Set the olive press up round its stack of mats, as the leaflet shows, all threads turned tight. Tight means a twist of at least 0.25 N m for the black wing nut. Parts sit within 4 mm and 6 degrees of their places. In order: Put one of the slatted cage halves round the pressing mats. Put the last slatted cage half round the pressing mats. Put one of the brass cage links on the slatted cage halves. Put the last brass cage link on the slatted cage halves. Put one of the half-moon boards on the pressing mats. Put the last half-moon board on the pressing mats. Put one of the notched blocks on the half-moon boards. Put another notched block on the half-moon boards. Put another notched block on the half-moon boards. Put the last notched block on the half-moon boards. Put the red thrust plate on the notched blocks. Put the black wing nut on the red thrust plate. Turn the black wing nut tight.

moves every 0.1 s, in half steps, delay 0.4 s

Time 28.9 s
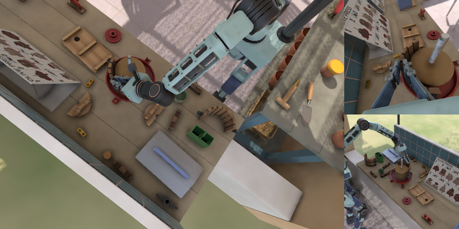C573 R477705337442569543560500580011e578609351

R505506503
R502506502
R502506502
R502506502
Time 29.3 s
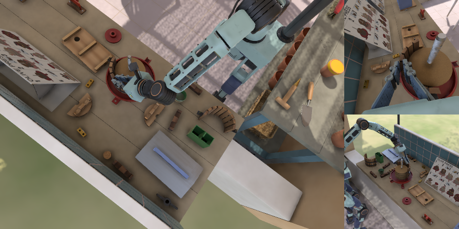C573 R479706338441568543559500581011e579609351

R502508500
R502508500
R502508502
R503506505
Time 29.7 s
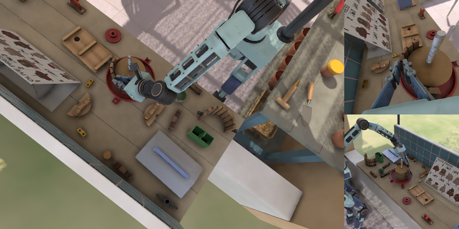C573 R479708339441569543559500580011e578609350

R504506503
R502506500
R500506500
R500506500
